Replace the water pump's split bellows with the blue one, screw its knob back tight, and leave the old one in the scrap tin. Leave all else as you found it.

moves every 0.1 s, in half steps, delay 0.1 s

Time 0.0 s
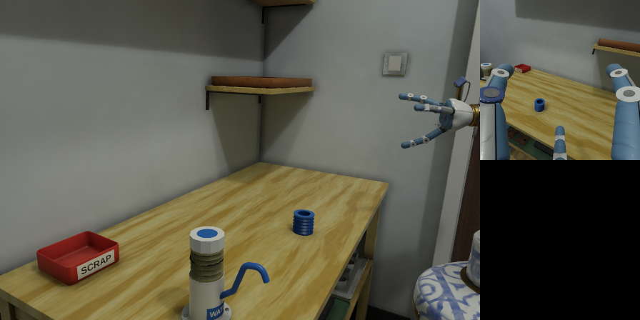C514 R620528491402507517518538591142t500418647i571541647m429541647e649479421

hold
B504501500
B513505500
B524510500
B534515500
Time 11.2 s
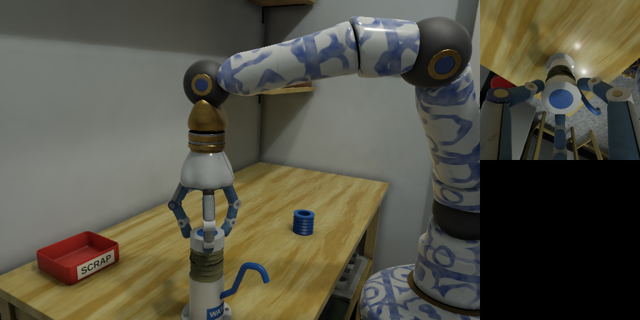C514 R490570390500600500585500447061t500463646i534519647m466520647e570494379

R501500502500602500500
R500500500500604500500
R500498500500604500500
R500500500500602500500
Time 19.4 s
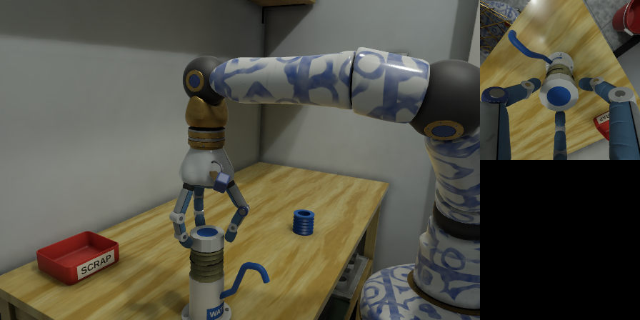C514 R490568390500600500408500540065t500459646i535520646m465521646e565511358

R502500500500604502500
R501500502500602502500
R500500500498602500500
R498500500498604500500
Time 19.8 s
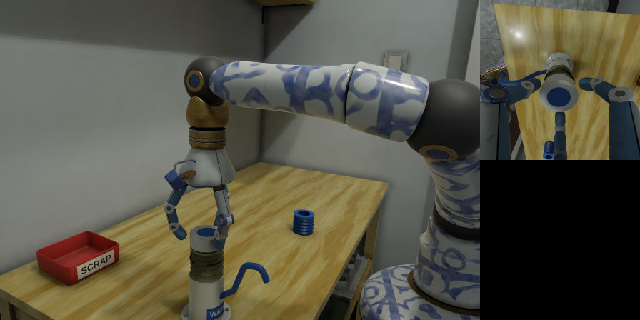C514 R490568390500600500464500593065t500459646i535520646m465521646e563517354

R500500500500604500500
R501500502500604500500
R500500502500602500500
R500498500500596500500
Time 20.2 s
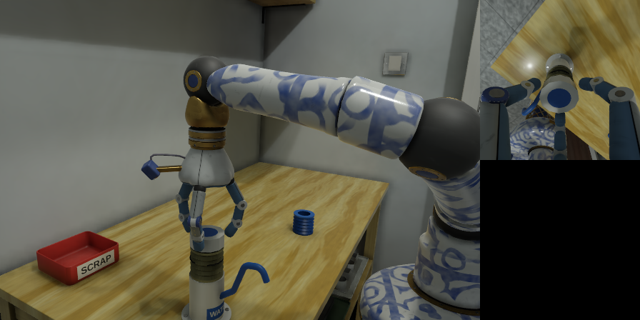C514 R490569390500600500531500595065t500459646i535520646m465521646e561521352

R500498500500560500500
R500500500
R500500500500502500500
R500500500
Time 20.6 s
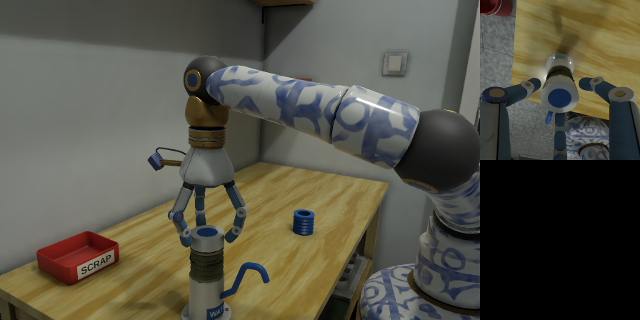C514 R490569390500600500570500571065t500459646i535520646m465521646e560523351

Rt500502500i498499500m502498500
R500502502t500504500i496498500m504497500
R500504500500498500500
R500504500500494500500t500504500i496498500m499500500
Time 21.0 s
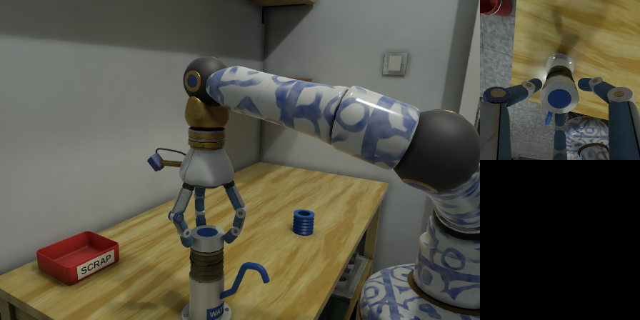C514 R490569390500600500569500572060t500462646i533519646m466519646e560523351

R500504500500486500500t500504500i496498500m499501500
R500502500500452500500t500505499i493496498m508496498
R502500500500416500500t500518494i478488491m525486491
R502496500500402500500t500529487i466480480m538478480
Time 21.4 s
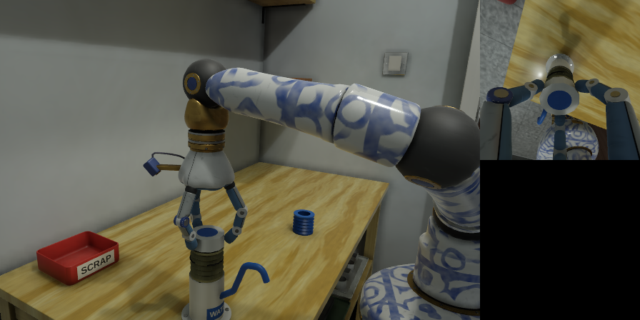C514 R490570390500600500540500592053t500465646i528516645m468518646e561521352

R500494500500398500500t500532485i463479477m540478477
R500494502500398500500t500530486i465480479m537479479
R501494502500398500500t500528488i468481481m535480481
R501496502500398500500t500526489i470482483m533482483
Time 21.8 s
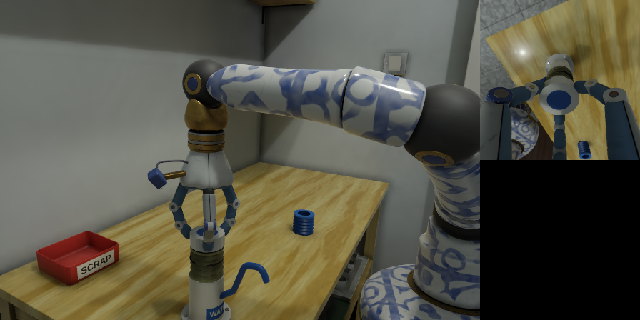C514 R490569390500600500465500594051t500466645i528515645m469517646e563514356

R501496502500398500500t500526490i470483484m532482484
R501496502500398500500t500525490i471484484m531483484
R501498504500398500500i471484485m531483485
R499496504500398500500t500524491i472484486m530483486
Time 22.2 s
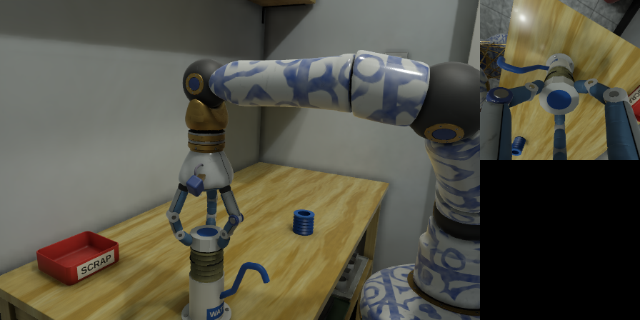C514 R490569390500600500414500551051t500466646i528515645m469517646e565510359

R499496504500398500500
R499498504500398500500
R499496504500396500500t500524491i472485486m528484486
R499496504500398500500
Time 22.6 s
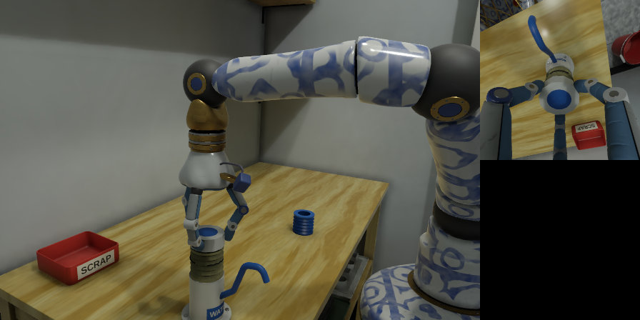C514 R490569390500600500406500467051t500466646i529515645m470517646e568503365

R497498503500400500500t500523491m527483487
R497498503500400500500
R497496503500398502500
R497496503500398502500
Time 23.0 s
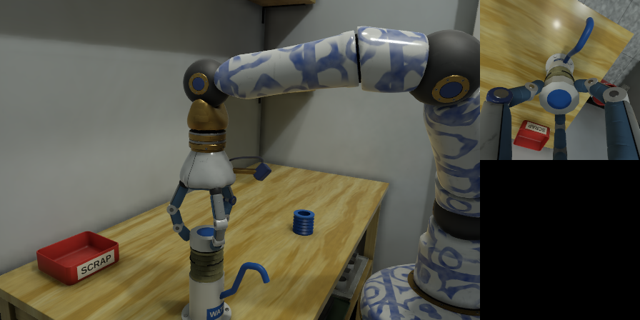C514 R490569390500600500455500411051t500466646i529515646m470517646e569498371

R497496503500398500500
R495496503500398500500i472486486m526483487
R496496501500400500500
R496496501500398500500m525482488
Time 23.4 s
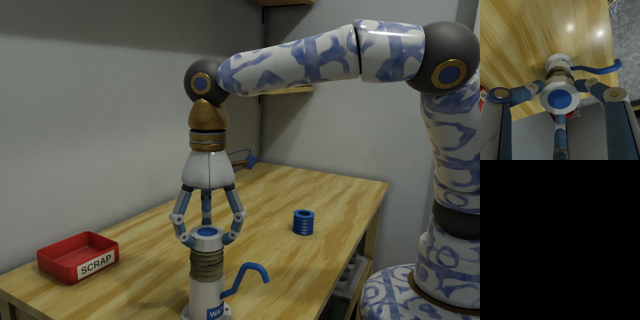C514 R490569390501600500530500405051t500466646i529515646m470518646e569495376

R496494501500398502500
R496492501500396502500
R496492499500404500500
R496492499500442500500
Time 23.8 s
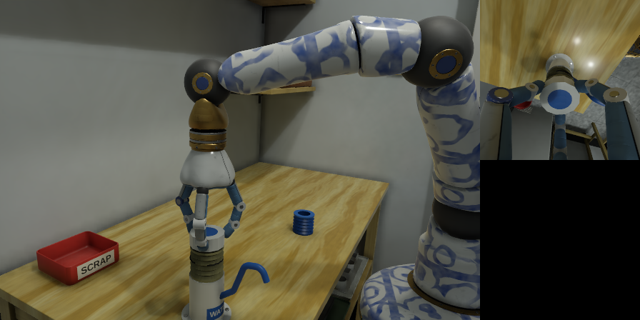C514 R490569391501600500587500451051t500466645i529516646m470518646e570494380

Rt500521492i473484487m526482487
R499492498500498502500
hold
hold
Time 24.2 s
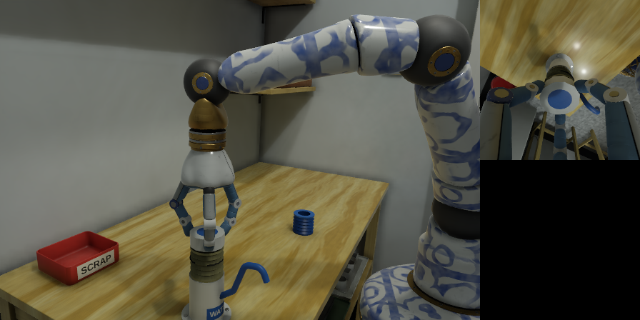C514 R490569391500600500592500460052t500466646i529516646m470518646e570493381

R498496500t500516495i480488491m519486492
R498494500500504500500t500505499i493496498m507495498
R497494497500506500500t500499500i501500500m499500500
R497496497500516502500t500499500i501501500m499500500
R498498500500550502500t500498500i500501500m498500500
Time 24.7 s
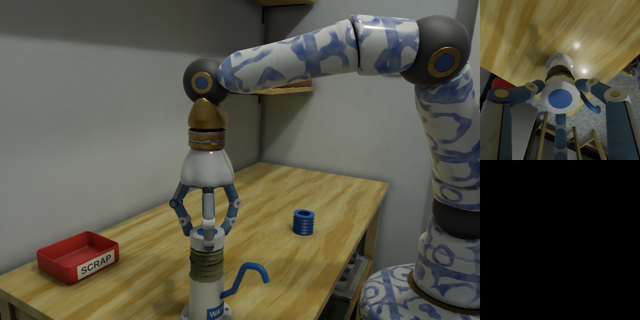C514 R490568390500600500589500455056t500465646i532517647m469519646e570493380

R500500500500584500500t500498500i500501500m498501500e497514468
R500500500500600500500t500496500i501502500m496501500
R500498500500604500500t500498500m497501500
R500498500500602500500i500502499
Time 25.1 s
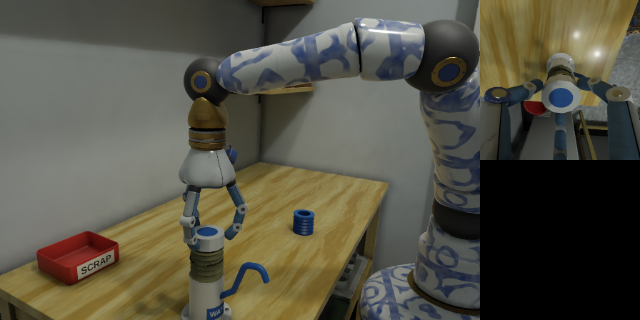C514 R490568391500600500540500408062t500462646i534518647m466520646e569496374

R500500500500602500500i500500499
R500500500500602500500
R500500500500602500500t500499500i501500500
R500500500500600500500t500498500i501501500
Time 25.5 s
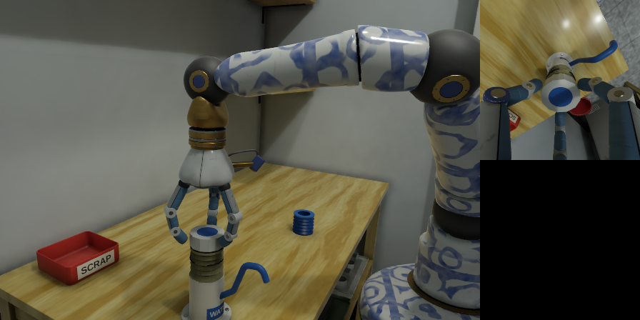C514 R490568390500600500464500407062t500462646i534518646m465521646e569500368

R500500502500602500500
R500500502500602500500
R500500500498602500500t500499501i501501501
R500498500498600500500
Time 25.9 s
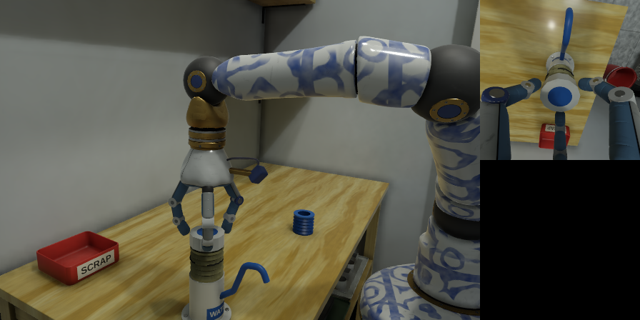C514 R490568390500600500409500458064t500460646i535520646m465521646e567506362

R500498500500602500500e493518486
R500500500500602500500
R501500502500600500500
R500500502500602500500
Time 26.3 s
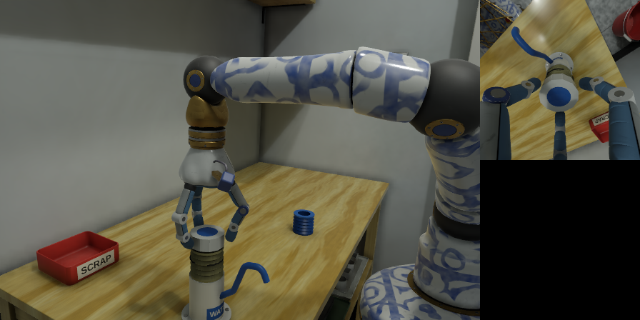C514 R490568390500600500406500533065t500459647i536520647m465521646e565510358

R500500502500602500500
R500500500500602500500
R500500500500602500500
R500500500500602500500
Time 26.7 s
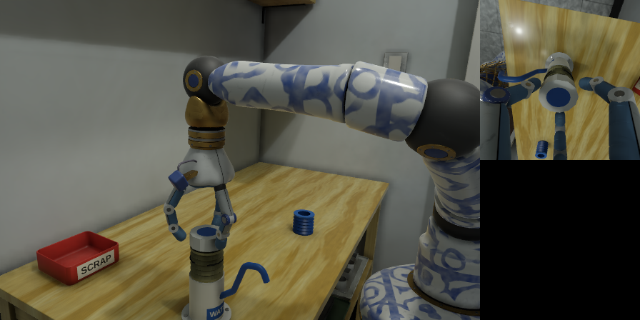C514 R490568390500600500456500590065t500459647i536520647m465521646e563516355

R500500500500602500500
R500498502500602502500
R501498502500602502500e489528487
R502500500500602500500
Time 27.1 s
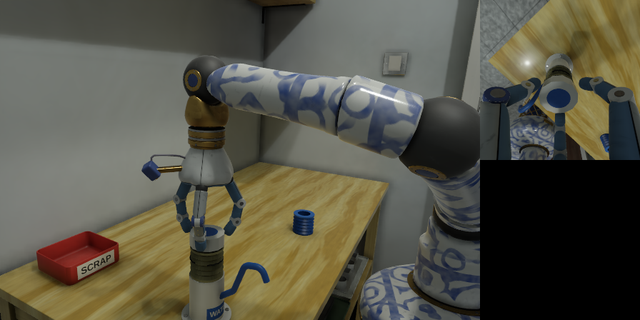C514 R490568391500600500531500595065t500459647i536520647m465521646e561522352

R500500500500594500500e493514496
R500500500498558500500
R500500500500522500500
hold
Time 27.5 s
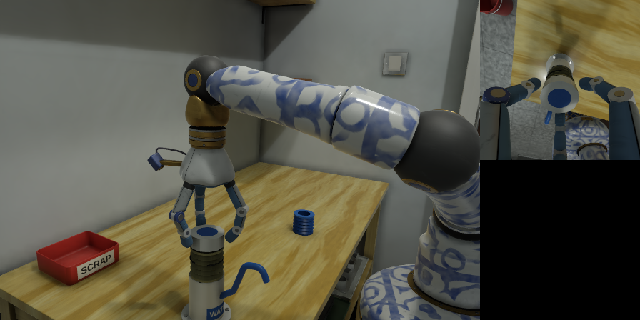C514 R490568390500600500570500571065t500459647i536520647m465521646e560524351

hold
Rt500503500i497499500m502499500
Rt500505500i495498500m504497500
R500502500500498500500t500506500
R500504502500494500500t500506500i495497500m504497500
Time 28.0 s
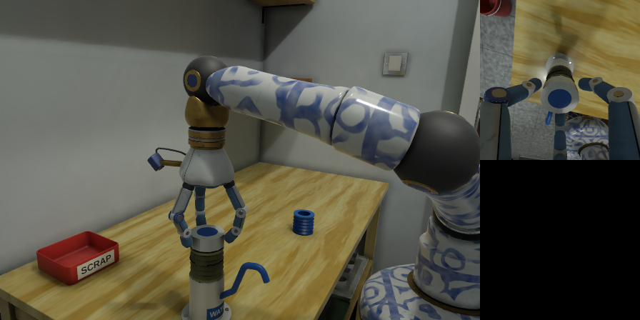C514 R490569390500600500570500572060t500462647i533519647m466519647e560524351

R500504502500486500500t500506498i492495498m508495498
R500502502500452500500t500519493i477486490m524486490
R500500500500416500500t500529487i466480480m538480480
R500496500500400500500t500527489i469482483m536482482
